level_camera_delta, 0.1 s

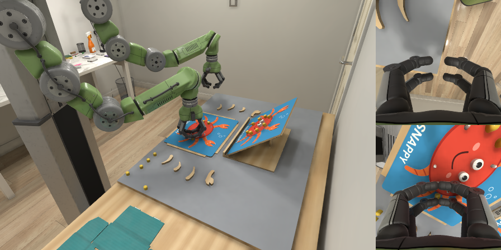R -15 553 804, 0 100 0, 98 0 20, 0, tips 18 -6 131, 18 7 131, -18 6 131, -18 -7 131. L 104 506 1197, 1 100 0, -93 1 37, 19, tips 18 17 131, 18 -17 131, -18 -17 130, -18 17 130. Base. Camera 580, -3 53 85, 100 6 0

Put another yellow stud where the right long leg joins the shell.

R499514500t500502498i500496497m500495497r500504497 L500500500500500500499t500499500i500500500m500500500r500499500
